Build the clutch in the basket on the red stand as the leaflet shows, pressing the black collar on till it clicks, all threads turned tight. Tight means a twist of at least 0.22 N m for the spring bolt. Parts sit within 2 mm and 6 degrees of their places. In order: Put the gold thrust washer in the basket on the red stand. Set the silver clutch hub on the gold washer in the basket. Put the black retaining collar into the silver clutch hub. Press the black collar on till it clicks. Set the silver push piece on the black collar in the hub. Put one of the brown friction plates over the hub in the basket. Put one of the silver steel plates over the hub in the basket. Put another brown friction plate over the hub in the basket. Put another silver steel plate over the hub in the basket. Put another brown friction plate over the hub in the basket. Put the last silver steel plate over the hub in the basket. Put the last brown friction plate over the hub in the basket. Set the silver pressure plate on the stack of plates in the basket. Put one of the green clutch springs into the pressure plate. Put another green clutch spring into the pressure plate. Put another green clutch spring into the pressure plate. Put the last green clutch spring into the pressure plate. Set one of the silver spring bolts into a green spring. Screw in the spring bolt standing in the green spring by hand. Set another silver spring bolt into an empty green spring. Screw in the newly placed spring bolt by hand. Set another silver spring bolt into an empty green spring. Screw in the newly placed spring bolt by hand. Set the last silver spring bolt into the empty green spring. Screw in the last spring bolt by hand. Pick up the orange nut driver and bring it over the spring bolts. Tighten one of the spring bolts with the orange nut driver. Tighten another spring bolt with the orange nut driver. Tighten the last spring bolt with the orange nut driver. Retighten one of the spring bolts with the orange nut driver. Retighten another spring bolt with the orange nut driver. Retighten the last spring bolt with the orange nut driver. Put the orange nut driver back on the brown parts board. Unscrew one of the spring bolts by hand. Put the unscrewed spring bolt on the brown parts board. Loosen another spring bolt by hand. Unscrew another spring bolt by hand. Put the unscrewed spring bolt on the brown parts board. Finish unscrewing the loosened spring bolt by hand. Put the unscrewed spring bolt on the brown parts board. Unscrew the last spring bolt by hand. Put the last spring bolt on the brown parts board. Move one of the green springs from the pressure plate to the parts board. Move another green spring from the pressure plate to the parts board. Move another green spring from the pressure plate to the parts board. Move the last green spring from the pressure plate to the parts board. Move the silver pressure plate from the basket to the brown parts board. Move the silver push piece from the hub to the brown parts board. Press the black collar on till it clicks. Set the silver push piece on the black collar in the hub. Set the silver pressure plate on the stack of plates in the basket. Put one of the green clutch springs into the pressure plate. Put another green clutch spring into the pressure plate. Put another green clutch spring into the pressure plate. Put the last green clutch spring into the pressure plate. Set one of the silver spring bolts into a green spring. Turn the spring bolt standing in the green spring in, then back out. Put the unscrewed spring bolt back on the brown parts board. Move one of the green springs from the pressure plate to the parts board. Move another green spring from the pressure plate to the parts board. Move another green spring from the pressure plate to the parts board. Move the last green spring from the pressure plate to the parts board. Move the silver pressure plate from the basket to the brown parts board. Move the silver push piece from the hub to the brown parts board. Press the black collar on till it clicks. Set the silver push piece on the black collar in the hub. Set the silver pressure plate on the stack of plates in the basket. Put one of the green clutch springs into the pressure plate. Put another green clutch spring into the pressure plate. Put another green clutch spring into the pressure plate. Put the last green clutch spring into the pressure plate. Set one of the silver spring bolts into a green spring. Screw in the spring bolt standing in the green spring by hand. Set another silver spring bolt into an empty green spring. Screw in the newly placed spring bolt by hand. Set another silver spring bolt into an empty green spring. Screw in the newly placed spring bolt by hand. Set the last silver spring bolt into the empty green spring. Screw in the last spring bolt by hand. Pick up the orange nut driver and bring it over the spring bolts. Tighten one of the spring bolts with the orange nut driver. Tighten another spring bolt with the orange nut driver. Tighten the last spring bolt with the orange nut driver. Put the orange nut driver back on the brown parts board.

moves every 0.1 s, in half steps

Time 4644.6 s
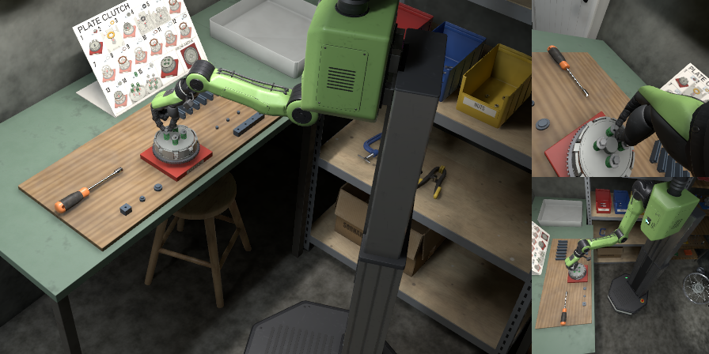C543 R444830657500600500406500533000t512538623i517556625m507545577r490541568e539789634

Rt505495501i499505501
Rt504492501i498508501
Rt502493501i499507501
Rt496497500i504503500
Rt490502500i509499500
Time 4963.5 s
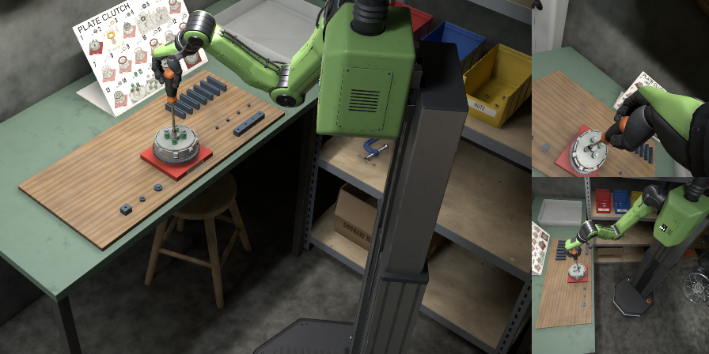C543 R449783649502600503421500561027t515524625i524565625m506568626r490543556e528778639

Rt500490500i500513500m500511500r500498504
Rr500499505
Rr500499505
Rt500498500r500499505
Rr500499505
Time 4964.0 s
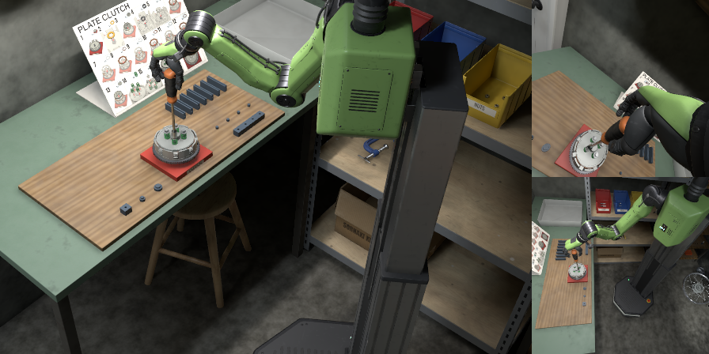C543 R449783649502600503421500561048t515515625i524578625m506579626r490541562e528778639

Rr500499504
hold
hold
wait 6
R500500500502498498500
R500500500504492496500
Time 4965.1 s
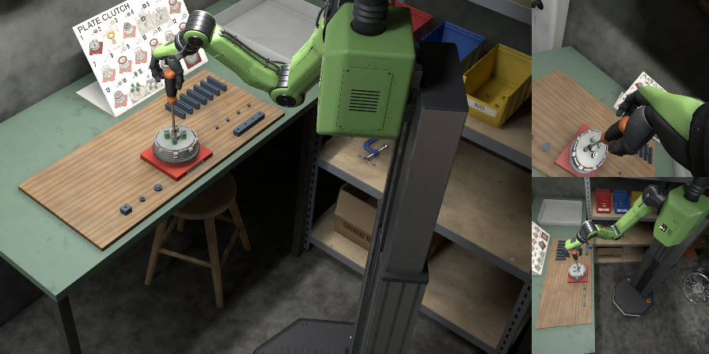C543 R449783649503600503420500560049t514515625i524578625m506579626r490540566e528778639

R500500500508486494500
R500500498510482493500
R502500498510480493500
R502500498512480493500
R502500500512480493500
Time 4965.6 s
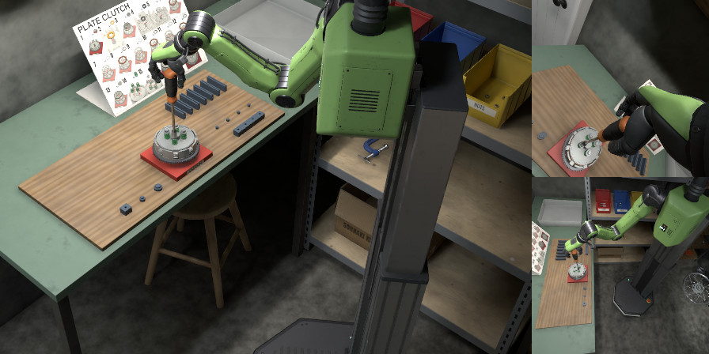C543 R450783650507599513411500546049t514515625i524578625m506579626r490540566e527778638

R502500500512480495500
R502500498510484495500
R502500498506488498500
R500500498504494498500
hold
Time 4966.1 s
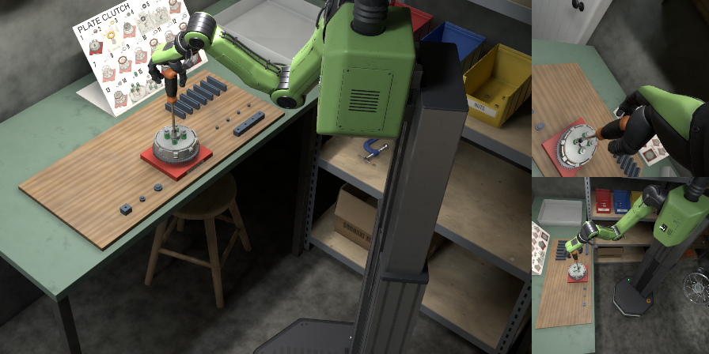C543 R450783650508598520407501536049t514515625i524578625m506579626r490540566e528779638

R500500500500500500500
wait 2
Rt501505500i500495500m500494500
hold
Rt500505500i500495500m500494500
Rt500505500i500495500m500494500
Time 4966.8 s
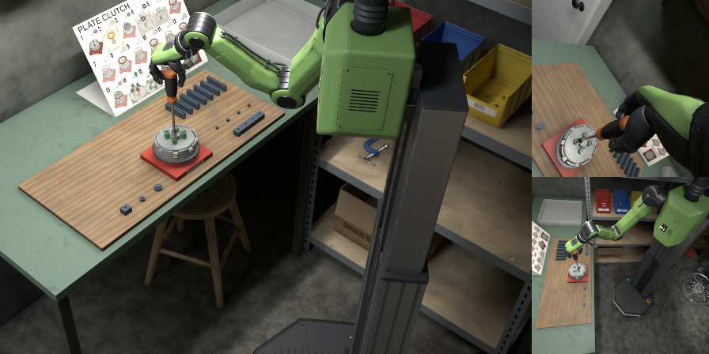C543 R450783650508598520407500536038t515520625i524573625m506572626r490540566e528779638

Rt500504500i500495500m500494500
Rt500505500i500495500m500494500
Rt500505500i500495500m500494500
Rt500505500i500495500m500494500
Rt500501500i500497500m500494500
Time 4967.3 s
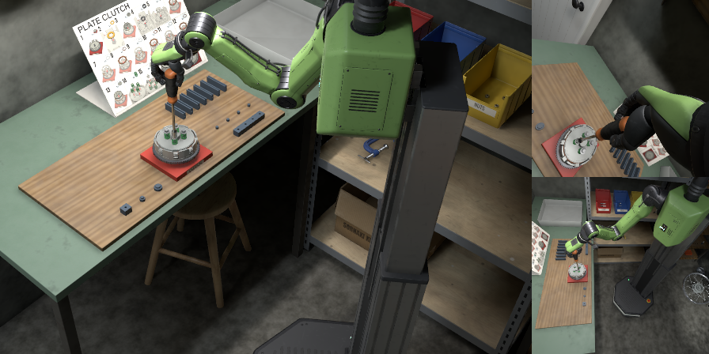C543 R450783650508598520407500536026t515524625i524566626m506564626r490540566e528779638

Rt501515496i499494498m500494497r500500499
Rt503530490i498488496m500488494r500500497
Rt504541482i497482493m499483490
Rt504538483r500500497
Rt504539483i497480493m499481491r500500497
Rt504538483
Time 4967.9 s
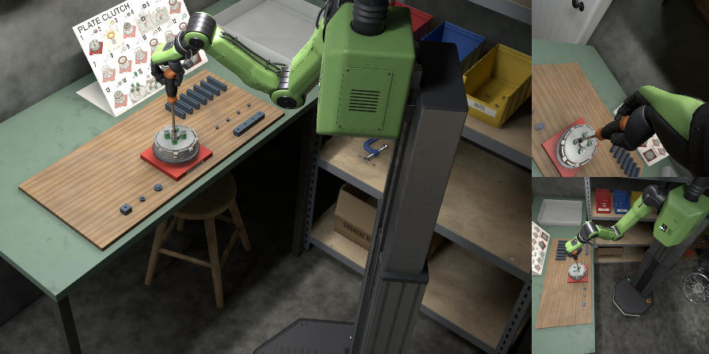C543 R450784650508598520407500536022t515527624i523566625m505563625r490540562e528779638

Rr500500497
hold
Rr500501497
hold
hold
Rr500501498
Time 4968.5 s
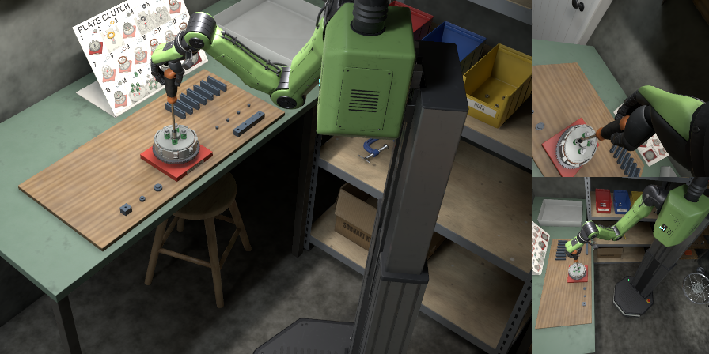C543 R450784650508598520407500536022t515527624i523566625m505564626r490542557e528779638

hold
R500498500
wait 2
R500498502498504500500
R500498502496508502500
R500498502494512502500
R502498502492516504500
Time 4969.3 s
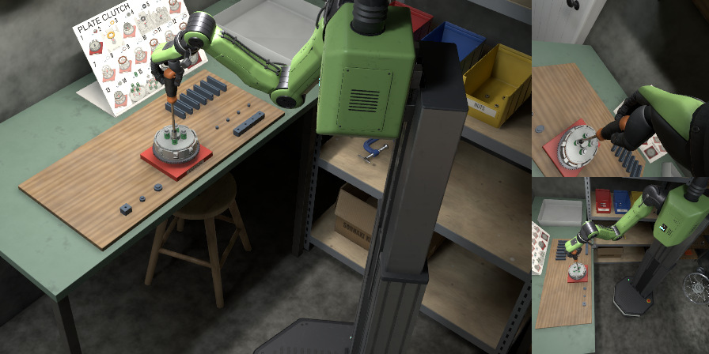C543 R450783650508598517409500540022t515527624i523566625m505564626r490542556e528778638

R502498502490518505500
R502498502490518505500
R500498502492518504500
R500498502492518504500
R502498502492518506500
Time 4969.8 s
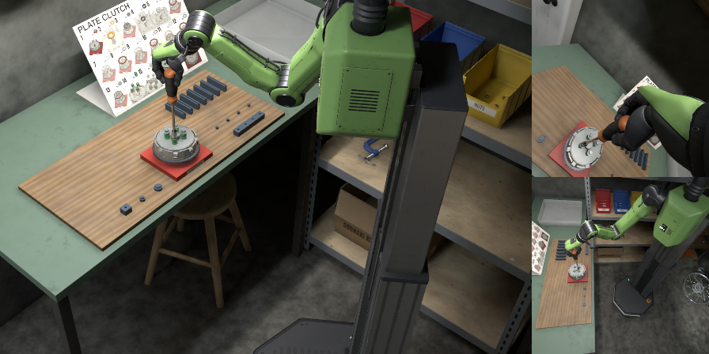C543 R450783650506599508416500554022t513527624i523565625m506564625r490542556e528778639

R502498502492518506500
R502498500492518506500
R500498500490518507500
R500498500490518507500
R502498500492516506500t510538483m499479490r500501500
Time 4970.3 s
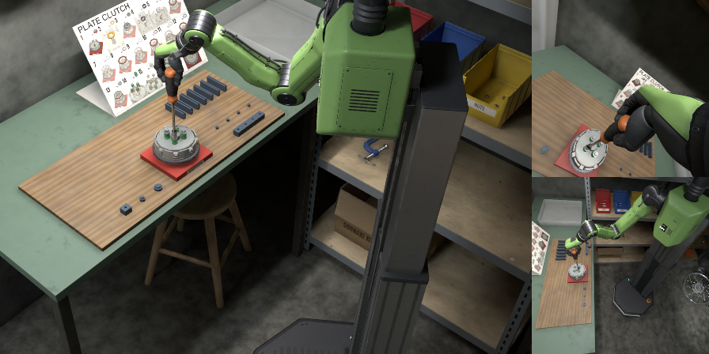C543 R450783651501600500425500566022t510527624i523564625m506564625r490542556e529778640

R502498500492514506500
R502498498494512504500t512538483
R500498498
hold
Rt513539483m502480491
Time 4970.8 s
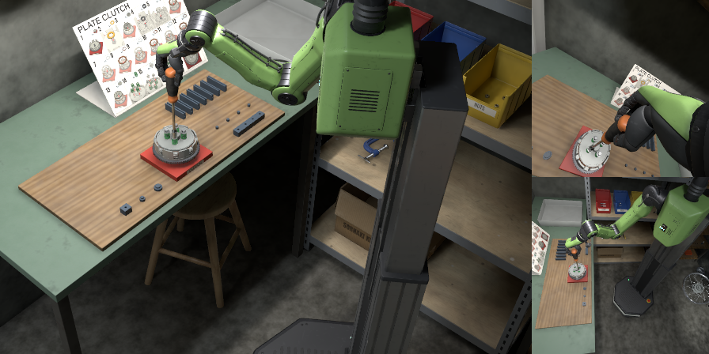C543 R450783651498600497430501572022t510527624i522564625m503564625r490543556e529778641

hold
hold
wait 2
Rt512539482i498482493
R500498496498502502500
hold
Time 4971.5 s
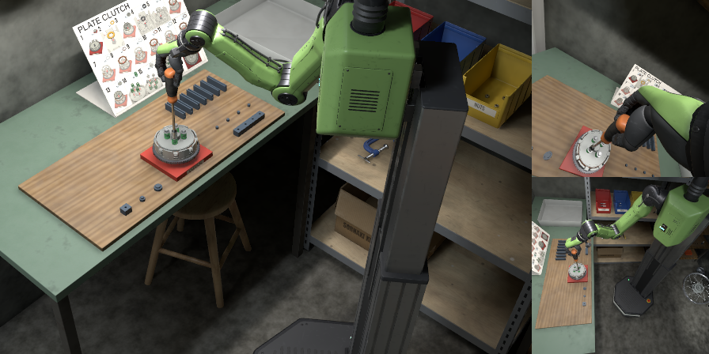C543 R450783651497600497431500572022t512527624i523564625m507564625r490543556e529778641

hold
hold
R500498498498504502500t513539482
R500498498496506504500
R500498500496510504500
R500498500494512506500
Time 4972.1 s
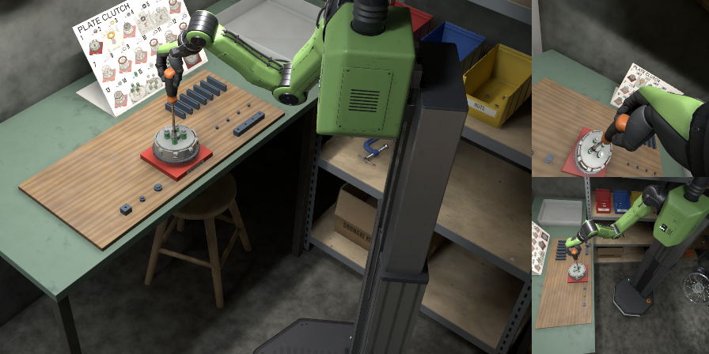C543 R450783651495600495434500575022t512527624i523564625m507564625r490543556e530778641

R502498500492514508500
R502498498492514508500t514540482
R502498500494512506500
R500498500496510504500
R500498498496506504500
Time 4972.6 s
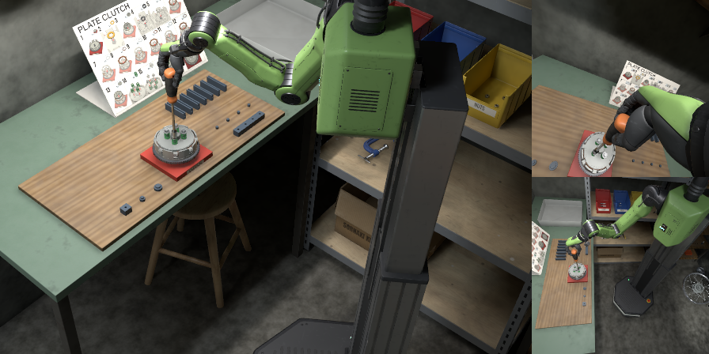C543 R450783651489599491440500580022t512527624i523564625m508564625r490543556e531778641

R500498498498504502500
Rt515540481m498479490
hold
hold
R500498498498504504500t514540481m495478489
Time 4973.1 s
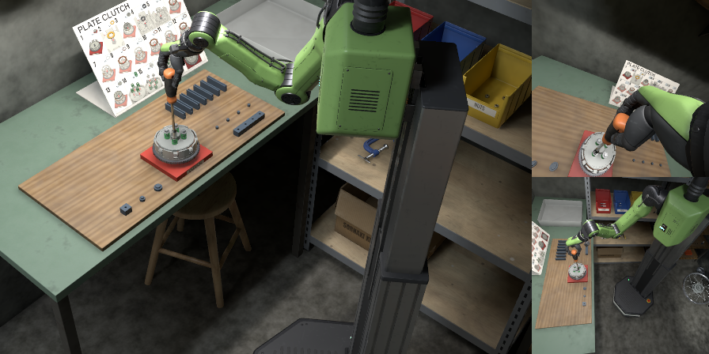C543 R450783651489599491441500581022t514527624i524564625m511564625r490543556e531778642

R500498498496508506500
R502498498494512508500
R502498498493514510500
R502498498492514508500
R502498498494512506500t515540481m494477489
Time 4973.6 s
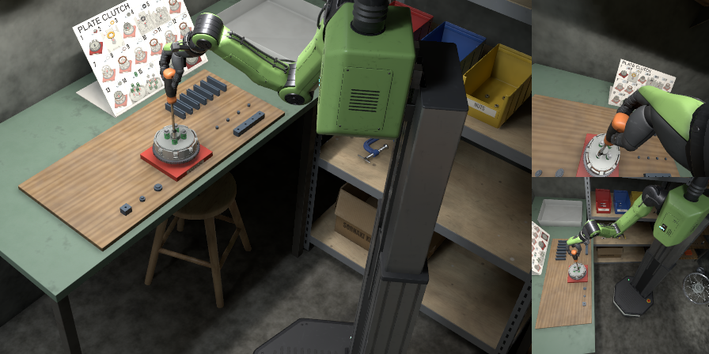C543 R451783651481598488448500586022t514527624i524564625m511564625r490543556e533779642

hold
R500498498
R500498498500502502500t516541480m493476487
hold
R500498498m494477488
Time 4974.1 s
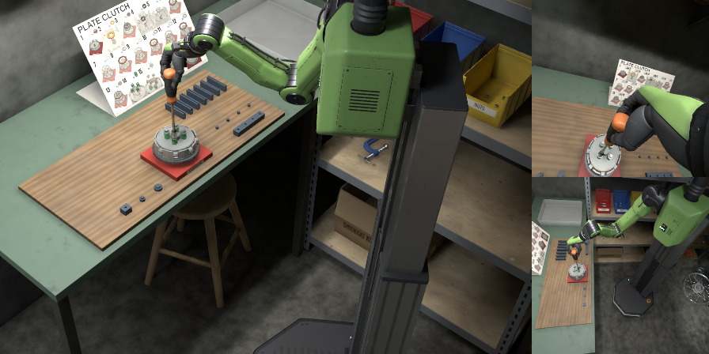C543 R451783651480597488449500586022t515527624i523564625m509564625r490543556e534779642

Rm496478490
hold
hold
Ri497481493m504488496
Rt510538482i496477492m505494498
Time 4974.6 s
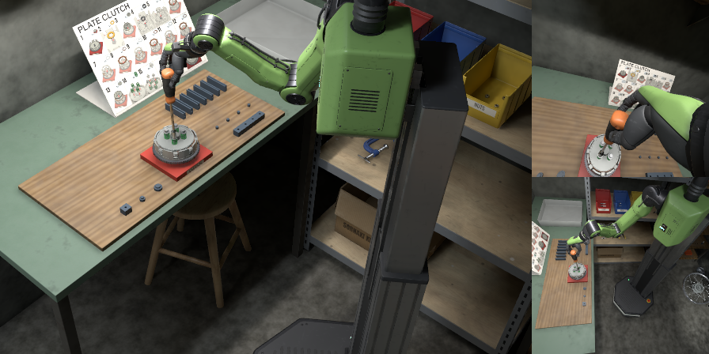C543 R451783651480597488449500586019t520529624i525567626m501559624r490543556e534779642

R500496498500500498500t509537482i496477491m505492497
R498496498502498496500t507536483i496475490m503489495
R496496498502496494500t505535483m502487494
R498496496504494494500
R498496496504492494500
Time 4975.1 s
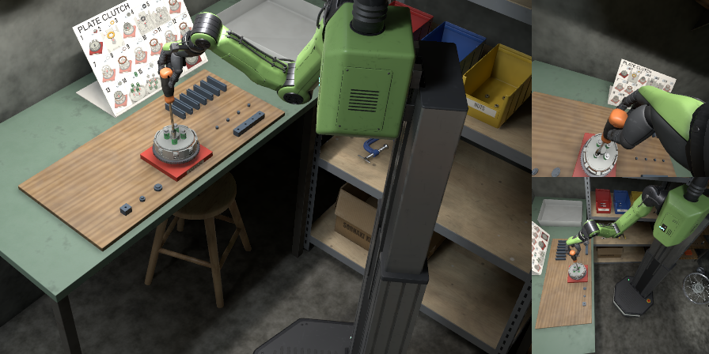C543 R451784651485598490445500584019t523530624i528567626m504560625r490543556e533778642

R500496496504490492500t502535483
R500496496504490492500
R500496496504492494500
Rt500532486i493477491m501489494
Rt498526490i493479493m501492496
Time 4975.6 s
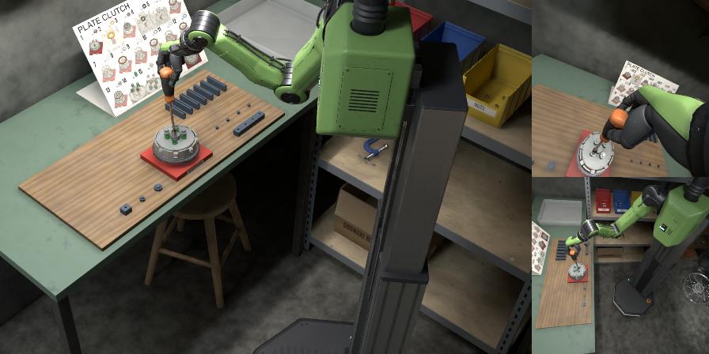C543 R451783651490599493440500580019t523530624i526568626m504559625r490543556e531778642

Rt498524491i494480493m501493496
Rt497524491
Rt496524491
hold
hold
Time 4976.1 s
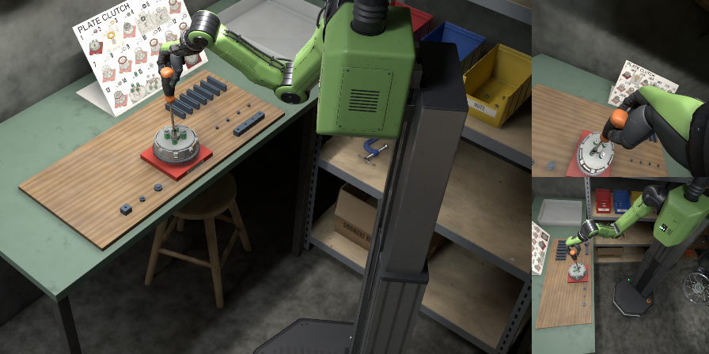C543 R451783651490599492440500580019t522530624i525568626m504560625r490543556e531778642

Rt495524491
Rt495523492i497483495m501493497
Rt494518494i497485496m502495498
Rt495514495i497487496m502496498
Rt495512497i497488497
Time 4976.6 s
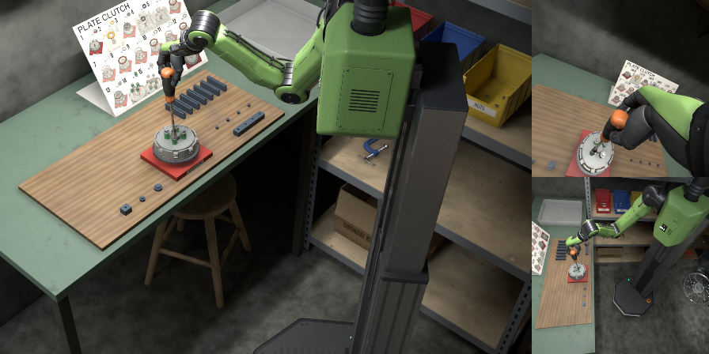C543 R451783651490599492440500580020t518529624i526568626m505561625r490543556e531778642

Rt495513496m501496498
Ri497486496
Rt498515496
Rt499514496
hold
Rt498513496i497487496m501497499
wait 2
R500500500
R500500504502498498500
hold
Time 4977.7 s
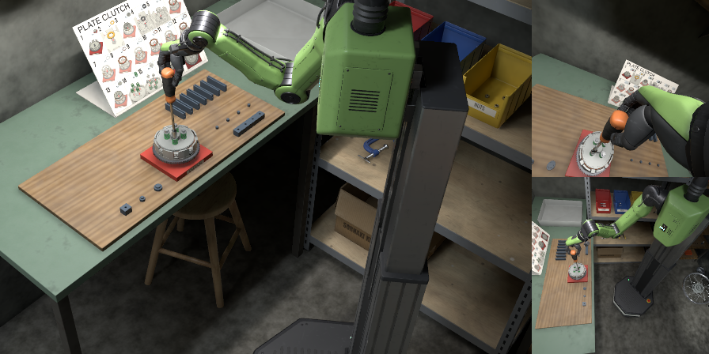C543 R451783652491599493440500580020t516528624i524567625m506561625r490543556e531778642

hold
hold
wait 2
R504500498500500500500
R506498498
R508498500
